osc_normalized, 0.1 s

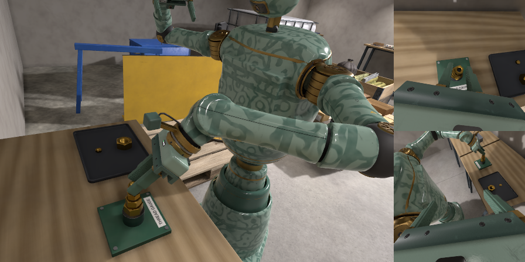R 301 -239 389, 13 77 -62, 98 -20 -4, 110. L 623 205 121, 63 -24 -74, -38 -93 -2, 30. Camera 763 568 476, -53 -69 -50, -83 54 13

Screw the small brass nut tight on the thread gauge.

[0.000, 0.000, 0.000, 0.000, 0.000, 0.000, -1.00, -0.001, 0.001, 0.001, 0.016, 0.009, 0.014, 0.45]
